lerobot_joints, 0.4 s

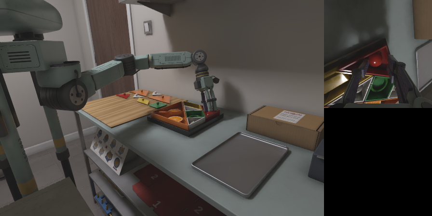R joints -61 99 92 75 61 81 -25, 807 151 55, 8 -36 -93, 19 -91 37, 48. Torso joints 619. Base. Camera 471 -673 369, 12 94 -33, 99 -15 -6
{"j1.pos": -61.1, "j2.pos": 99.2, "j3.pos": 91.9, "j4.pos": 75.4, "j5.pos": 61.1, "j6.pos": 80.7, "j7.pos": -24.7, "grip.pos": 40, "t1.pos": 619.3, "forward.pos": 0.0, "left.pos": 0.0, "turn_left.pos": 0.0}

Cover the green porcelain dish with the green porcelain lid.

{"j1.pos": -60.7, "j2.pos": 102.0, "j3.pos": 89.8, "j4.pos": 73.8, "j5.pos": 59.1, "j6.pos": 83.7, "j7.pos": -25.0, "grip.pos": 40, "t1.pos": 619.2, "forward.pos": 0.1, "left.pos": 0.0, "turn_left.pos": 0.0}
